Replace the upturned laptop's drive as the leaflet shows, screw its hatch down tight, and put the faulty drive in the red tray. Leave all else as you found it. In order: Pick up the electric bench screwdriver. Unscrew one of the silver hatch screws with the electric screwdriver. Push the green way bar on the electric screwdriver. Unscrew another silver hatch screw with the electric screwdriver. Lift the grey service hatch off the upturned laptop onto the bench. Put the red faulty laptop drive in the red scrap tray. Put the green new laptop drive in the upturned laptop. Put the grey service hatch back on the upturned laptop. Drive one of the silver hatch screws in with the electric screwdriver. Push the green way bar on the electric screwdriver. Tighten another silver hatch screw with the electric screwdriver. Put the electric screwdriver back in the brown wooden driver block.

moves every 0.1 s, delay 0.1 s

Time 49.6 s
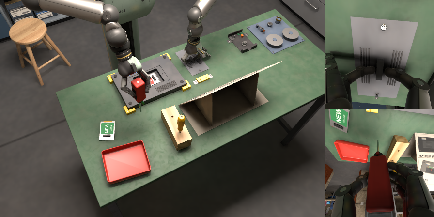C557 R475736420531585458581500559036t500472644i523525646m500525646r477523646e383666477 L543799517504600501411504454019t500520626i523399630m500483629r477397629e583691564

L494475498t500500502m500500501
L487469493t500497500m500501500
L475474484501500499500t500497500i500499499e481480477
L464482476501500498500e472482461
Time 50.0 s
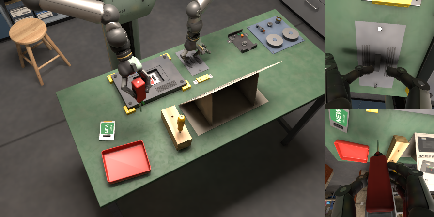C557 R475736420531585458581500559036t500472644i523525646m500525646r477523646e383666477 L540790516503600501411504454024t500522629i523398630m500481631r477397629e581686565

L458486472501501498500e466487455
L457489472501501499500e466491458
L457489472501500499500
L457488473501500499500
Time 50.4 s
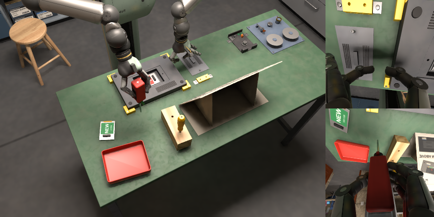C557 R475736420531585458581500559036t500472644i523525646m500525646r477523646e383666477 L523783504506600503411507455022t500520629i523399630m500481631r477397629e567679548

L457488472501500498500i500498498
L458489472
L457489472500501499500
L460491474500501499500
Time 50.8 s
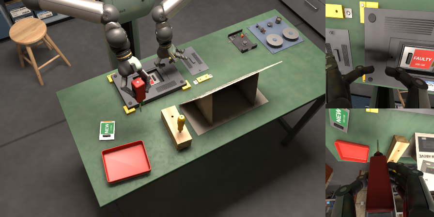C557 R475736420531585458581500559036t500472644i523525646m500525646r477523646e383665477 L505779492509599505412510454021t500520629i523399631m500481631r477397629e549677533

L468503480500500499500
Rt500523492m500487497 L478515486500500499500
L489518493
L497515499e493508494
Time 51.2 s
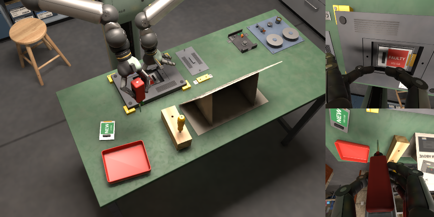C557 R475736420531585458581500559036t500472644i523525646m500525646r477523646e383665477 L490780482511599506411512455021t500520629i523399631m500481631r477397629e534680523

L501508502
L501502502
hold
hold
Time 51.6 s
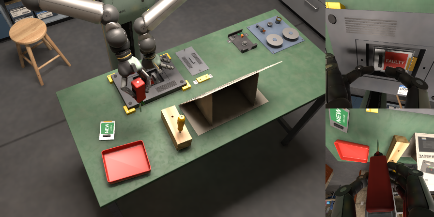C557 R475736420531585458581500559036t500472644i523525646m500526646r477523646e383666477 L489784481511599505411512455021t500520629i523399631m500481631r477397629e532681522

hold
hold
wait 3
L501499503
hold
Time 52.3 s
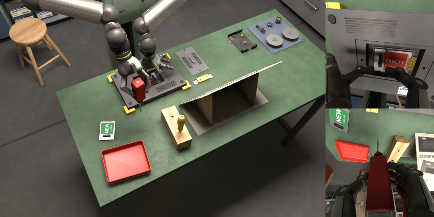C557 R475736420531585458581500559036t500472644i523525646m500526646r477523646e383666477 L489784481511599505411512455021t500520629i523399631m500481631r477397629e532681522

hold
hold
L500506502
L500513502
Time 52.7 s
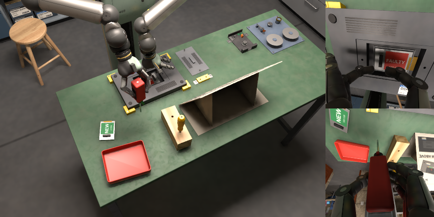C557 R475736420531585458581500559036t500472644i523525646m500526646r477523646e383666477 L489784482511599505411512455021t500520629i523399631m500481631r477397629e533681522

L500517502
L501518502
L501514502
L500509502
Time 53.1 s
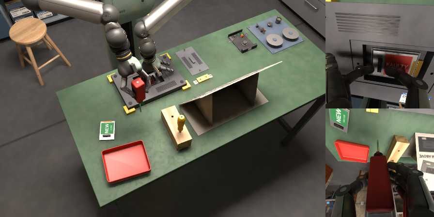C557 R475736420531585458581500559036t500472644i523525646m500526646r477523646e383666477 L489791482511599505411512455021t500520629i523399631m500481631r477397629e533686520

hold
L500501502i500498498
L501501502501500500500t500501501
hold
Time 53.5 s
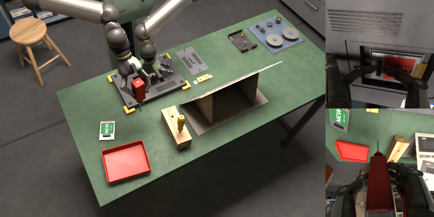C557 R475736420531585458581500559036t500472644i523525646m500526646r477523646e383666477 L489793482511599505411512455021t500520628i523399631m500481631r477397629e533687519

Lt500501502i500498498
Lt500500502m500502500
Lt500496501m500505500
hold
Lm500505500
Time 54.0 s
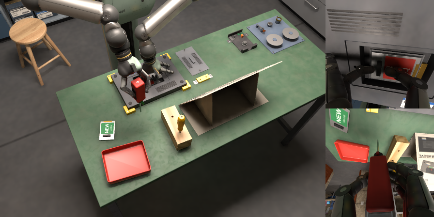C557 R475736420531585458581500559036t500472644i523525646m500526646r477523646e383666477 L489793482511599506411512455018t500519628i523399631m500483631r477397629e532687519

Lt500497501m500505500
Lm500502500
Lt500497501m500499500
Lt500497501
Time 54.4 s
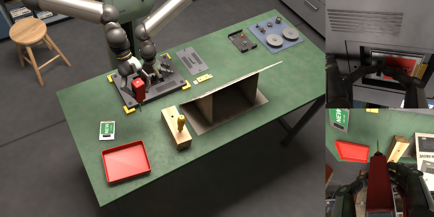C557 R475736420531585458581500559036t500472644i523525646m500526646r477523646e383666477 L489793482511599506411512455010t500515628i523399631m500487631r477397629e532687519

Lt500497501
Lt500497501
Lt500497500
Lt500499499i500499499m500505497r500501501
Lt500495496i500501501m500513492r500504504
L501500502t500491493i500505504m500520487r500506505
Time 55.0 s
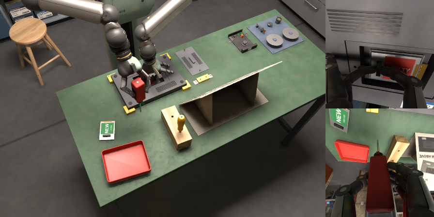C557 R475736420531585458581500559036t500472644i523525646m500526646r477523646e383666477 L489793482511599506411513455007t500510628i523399631m500486630r477397629e532687519

Lt500489493i500508506m500520488r500506505
L500498502r500506505
L500495502t500488492i500506505r500506505
L500491501i500506505r500506505
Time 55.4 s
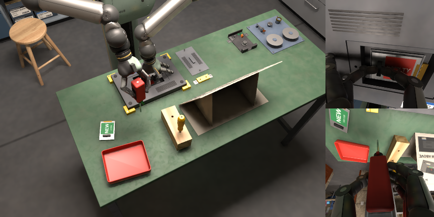C557 R475736420531585458581500559036t500472644i523525646m500526646r477523646e383666477 L489793482512599506412513455004t500511628i523402633m500489630r477402633e532687519

L500487501i500506505r500506505
L500479502i500507505r500507505
L500472502
L501470501
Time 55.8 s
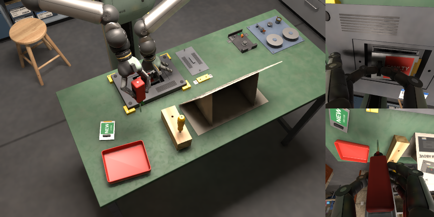C557 R475736420531585458581500559036t500472644i523525646m500526646r477523646e383666477 L489786482511599506411513455004t500511629i523409639m500489630r477410640e533684521

L501472501
L501479501t500487491i500502501m500518489e497485507
L500485501e495487506
L500492502i500502501e497493503
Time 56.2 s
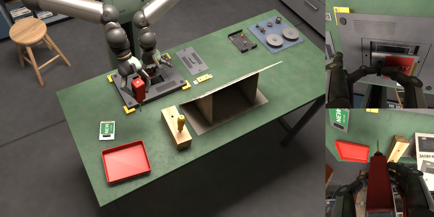C557 R475736420531585458581500559036t500472644i523525646m500526646r477523646e383666477 L489775482511599506411513455004t500511629i523413641m500489630r477414642e532675525

Li500503502
hold
hold
hold
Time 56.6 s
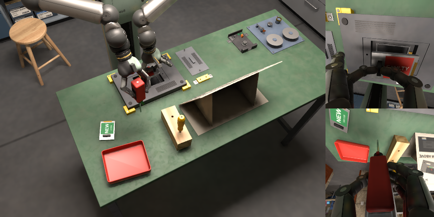C557 R475736420531585458581500559036t500472644i523525646m500526646r477523646e383666477 L489775482511599506411513455004t500511629i523415642m500489630r477414642e532675526

Li500499499 B500500499
B501500494
B504499484
Lt500487490i500502501 B506498472
B508497461
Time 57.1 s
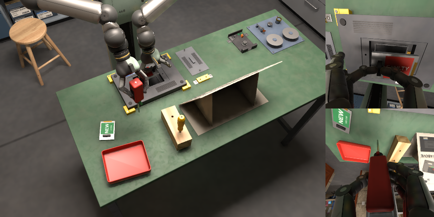C557 R470736419529585457582500557036t500472644i523525646m500526646r477523646e378666479 L486775480511599506410512458004t500511629i523415642m500489630r477414642e529675520

B510496452
Li500503501 B513495443
B514495435
B515495429
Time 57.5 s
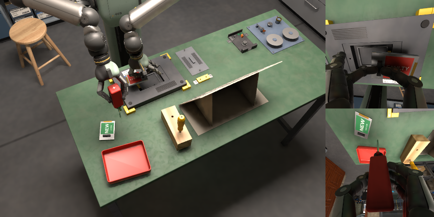C557 R448736412524585454589500545036t500472644i523525646m500526646r477523646e366666483 L473775471512599504405512470004t500511629i523417643m500489630r477414642e521675507

Li500503501m500518490 B516494426
B516493422
B516493422
B516494423
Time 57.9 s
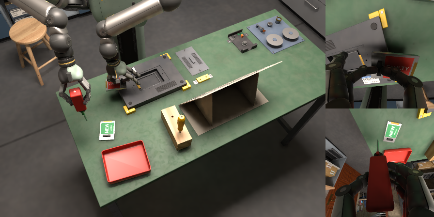C557 R411736409513585450597500524036t500472644i523525646m500526646r477523646e346666497 L447775461512599502401512492004t500510629i523421644m500488630r477414642e503675485

B516494425
B515495430
B513495437
B512496443
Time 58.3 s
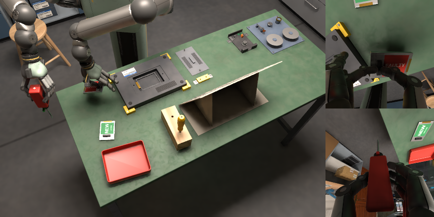C557 R372736414502585448600500502036t500472644i523525646m500526646r477523646e330666514 L420775456513599499402513514004t500510628i523421644m500488631r477414642e480675468

B510496453
B508497464
B505498474
B502500487
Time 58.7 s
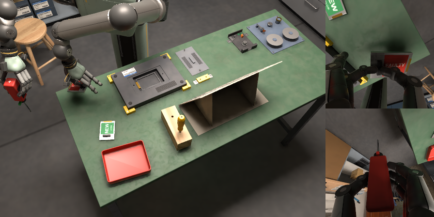C557 R349736422494585448599500488036t500472644i523525646m500526646r477523646e321666527 L402775457512599497405513528004t500510628i523421644m500488631r477414642e463675460

hold
hold
hold
hold
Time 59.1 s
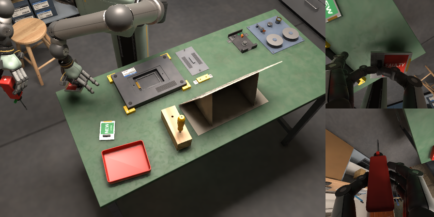C557 R346736424493585448599500485036t500472644i523525646m500526646r477523646e320665529 L400775457512599497406512531004t500510628i523421644m500488631r477414642e460675459

hold
hold
hold
hold
